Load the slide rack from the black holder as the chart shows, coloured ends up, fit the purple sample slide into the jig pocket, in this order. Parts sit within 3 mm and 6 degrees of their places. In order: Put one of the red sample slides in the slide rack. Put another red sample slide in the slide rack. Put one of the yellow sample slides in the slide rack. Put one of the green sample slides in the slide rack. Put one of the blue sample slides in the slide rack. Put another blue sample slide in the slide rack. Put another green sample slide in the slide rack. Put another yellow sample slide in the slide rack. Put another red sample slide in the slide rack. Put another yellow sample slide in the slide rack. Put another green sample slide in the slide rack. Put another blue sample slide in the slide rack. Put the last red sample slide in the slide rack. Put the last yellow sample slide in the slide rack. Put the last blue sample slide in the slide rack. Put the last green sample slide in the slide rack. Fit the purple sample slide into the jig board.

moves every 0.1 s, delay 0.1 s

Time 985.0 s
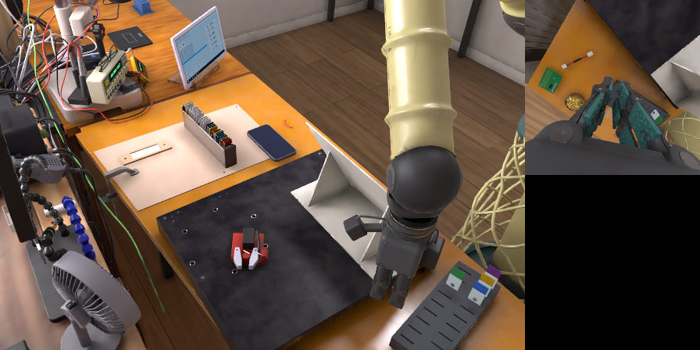C543 R548662356499600500550500587012e554529450

R549504517499509500500e524479494
R547504522499508499500
R545504525500507499500
R543504527501507500500e527479496
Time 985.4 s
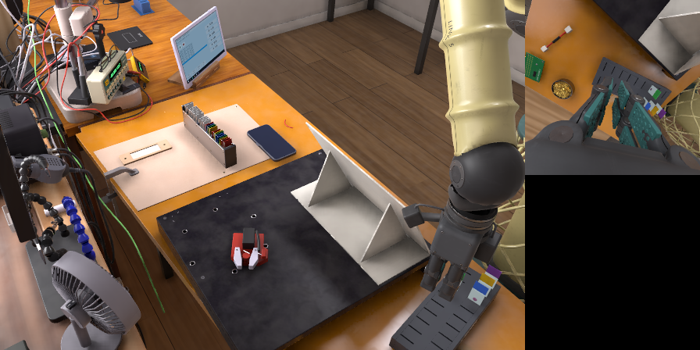C543 R569664362499600499561501579012e565520446

R543504527501506500500
R543506526500505499500
R541509525500505499500e528486490
R535515521500504499500
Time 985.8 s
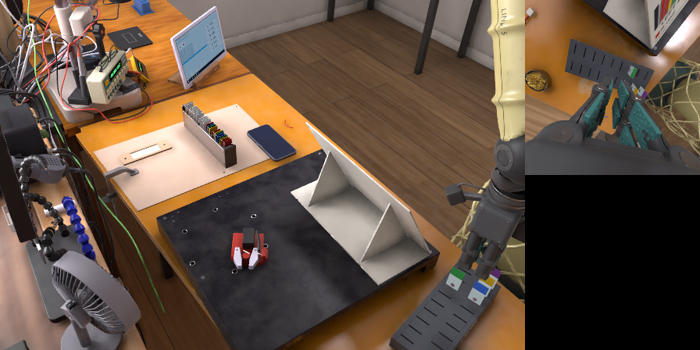C543 R588666373499600500568501573012e579510443

R527520515e533495473
R516525509501501499500
R509527505
R503526502
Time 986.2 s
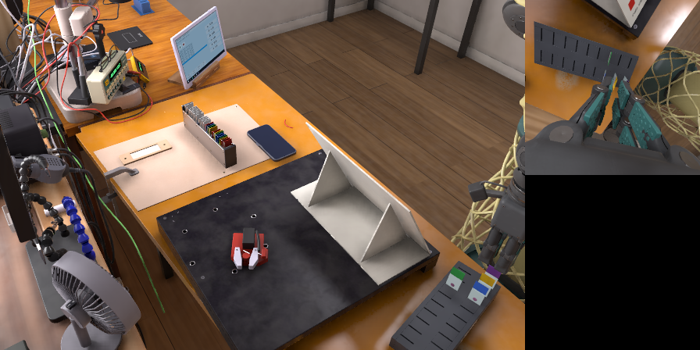C543 R600674380499600500571500570012e592508432

R501521500
R501515500
R500511500
R498509499
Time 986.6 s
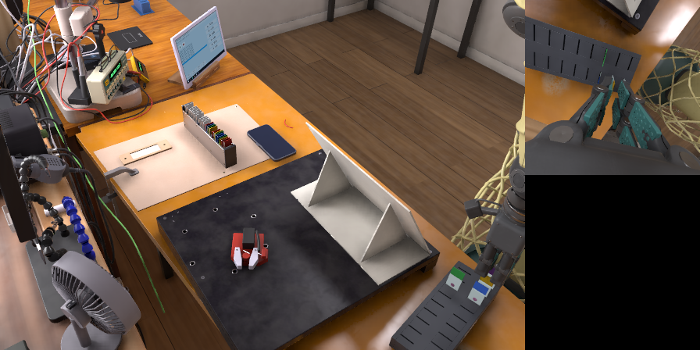C543 R601684381500600500571500570012e594514423

R498508499e501506493
R499505499
hold
hold
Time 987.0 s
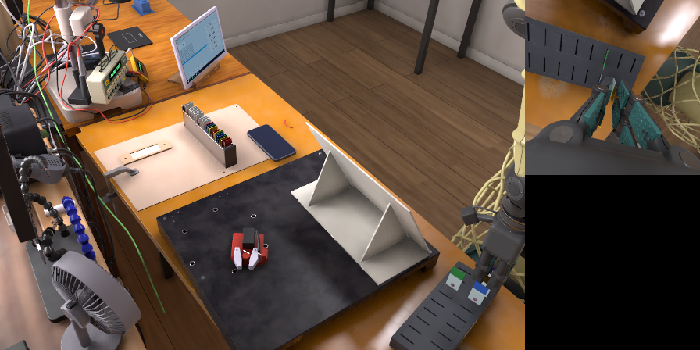C543 R600687380500600500571500570012e594516419

hold
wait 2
R500500501
hold
hold
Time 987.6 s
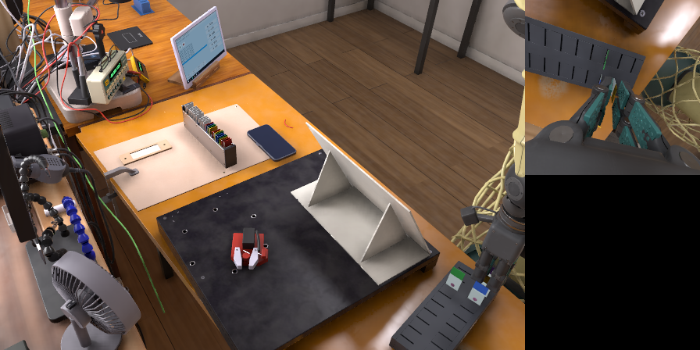C543 R600687381500600500571500570012e595516419

hold
R500500500500500500488
hold
hold
hold
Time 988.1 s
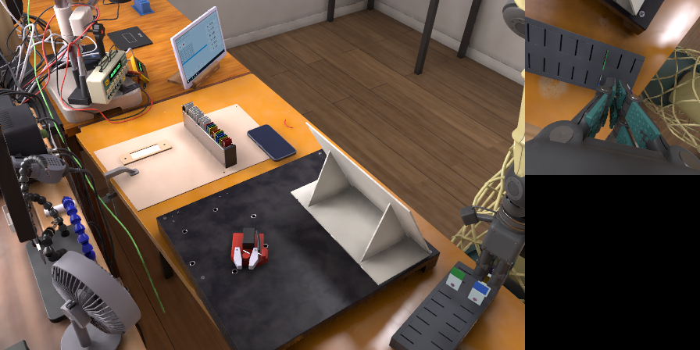C543 R600687381500600500571500570000e595516419

hold
hold
R500495500e499497504
R500491500e498494509
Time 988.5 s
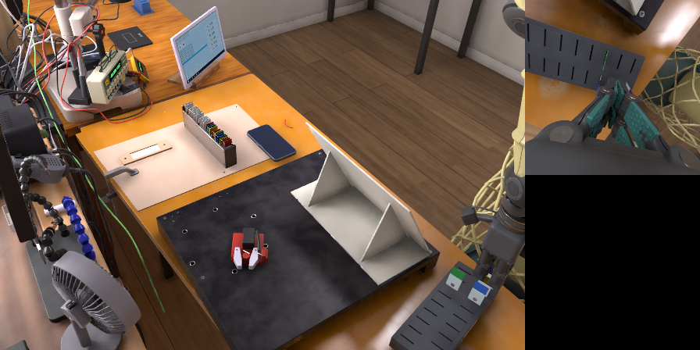C543 R600687381500600500571500570000e595516419

R500488500e497492512
R500486500e496492514
R500484500e495490516
R501482500e495490518
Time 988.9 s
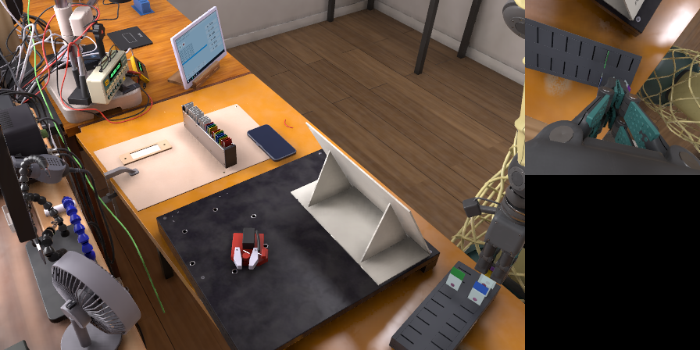C543 R600682381500600500571500570000e594513424

R500476499e494487523
R500470499e493485529
R500464499500500500500e493483535
R498462498
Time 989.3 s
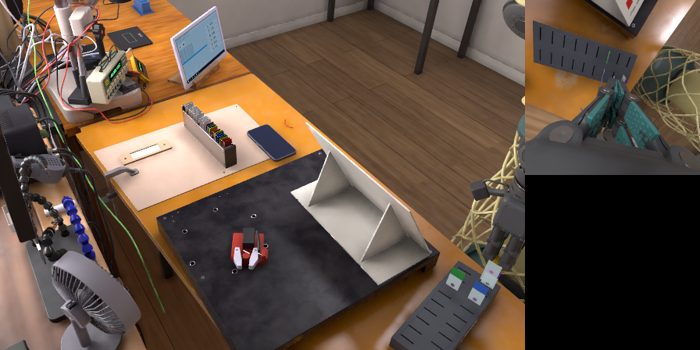C543 R600670381500600500571500570000e592507434

R492466495500499500500e488490533
R485473491500498500500
R475482485501497500500
R467489480501496500500e473512509
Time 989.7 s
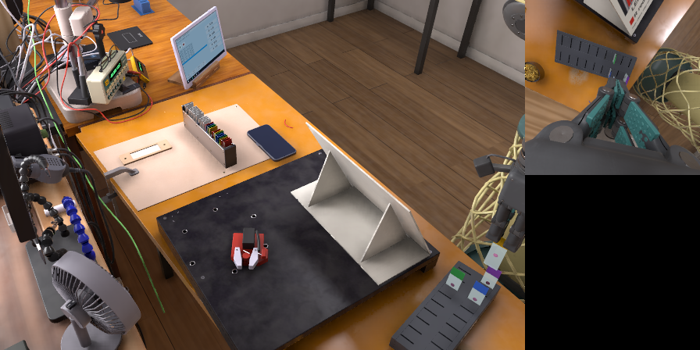C543 R595656378500600500570500572000e588502448

R460496475500494500500
R456500474499494500500e470520500
R455500473500493501500e471522499
R455498473500492501500
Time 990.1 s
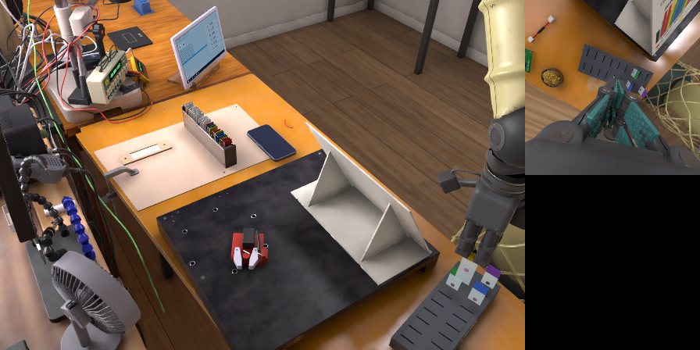C543 R578654367500600500563499577000e574509451

R455499475499492501500
R453501478499492501500e474523499
R451501483500491501500
R450501490500490500500
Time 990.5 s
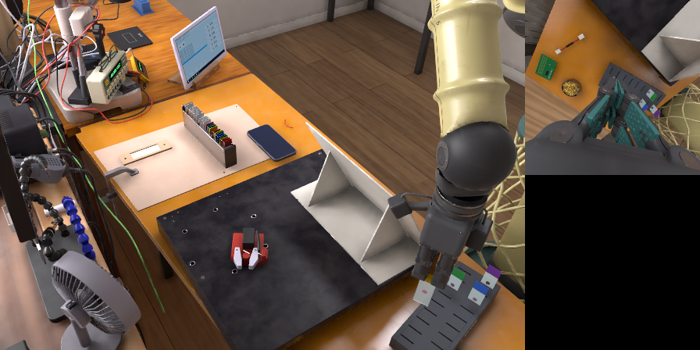C543 R557654357500600500553500585000e562520451

R452499502499491500500e475518516
R456497514499491501500
R460497527500490501500e480508532
R465498534500489501500
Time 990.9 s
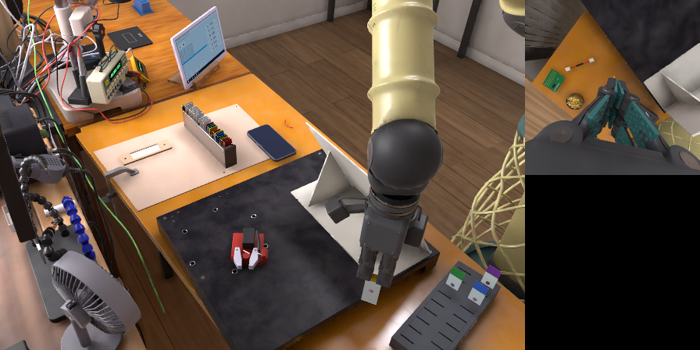C543 R537654360500600500540500592000e552528457

R469499539500489500500e484505541
R472499543500489500500
R474500546500488500500e487505546
R474499546501488500500e488507547
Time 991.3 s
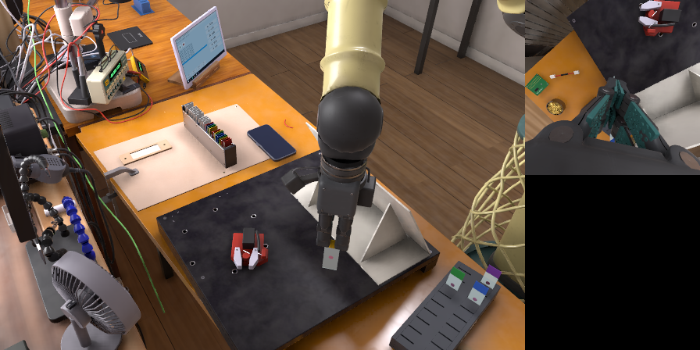C543 R523653378500600499524501597000e544530475

R474500546501489501500
R475499546501489501500e492508546
R477498546501488500500
R476498546501488500500
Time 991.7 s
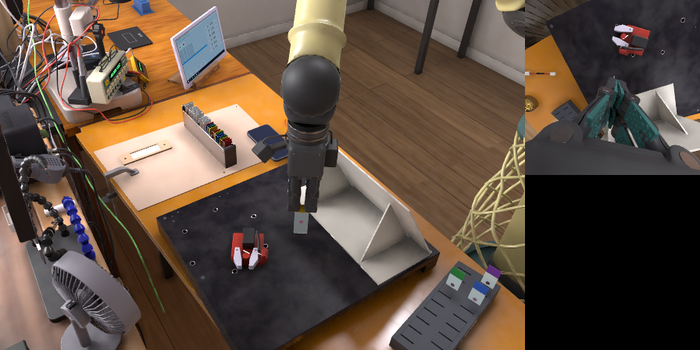C543 R512653398500600500506500600000e540533496

R476497546500489500500e497511546
R477497545501489500500
R477498546501489500500e500514545
R476500546501489500500
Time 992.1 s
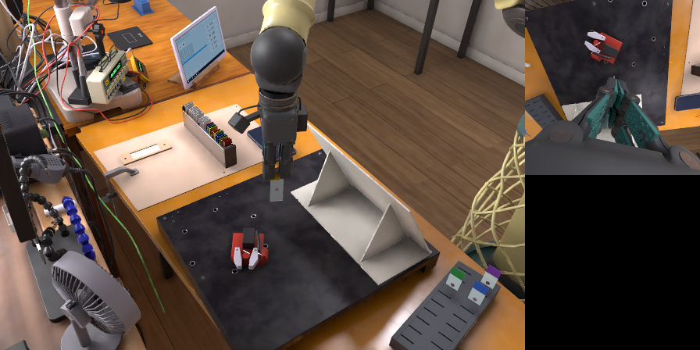C543 R502652418500600500489500599000e539538516

R476500546500489500500e503516543
R477499545500489501500e504516541
R478500546501490501500
R479500546501490500500e506518538
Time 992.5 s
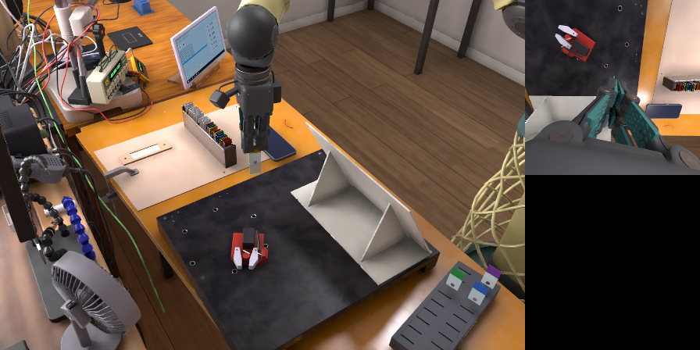C543 R491652439500600499473501596000e540545536

R479500546501490500500
R478500547501491500500e508520537
R477500547501492501500
R478501546501492501500e509521532
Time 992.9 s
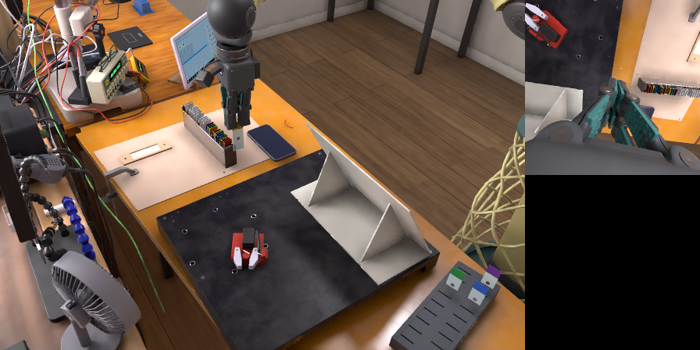C543 R482653460500600499459501591000e543554553

R477500547501492500500
R477499547501493500500e509521528
R476499547501494501500
R477502546501495501500e509521523
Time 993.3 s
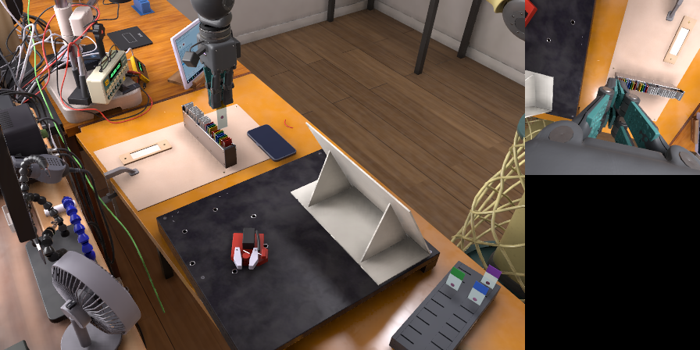C543 R472653480500600499449501586000e548564567

R478504544501495500500
R480507542501496500500
R484512535e505518514
R489518526
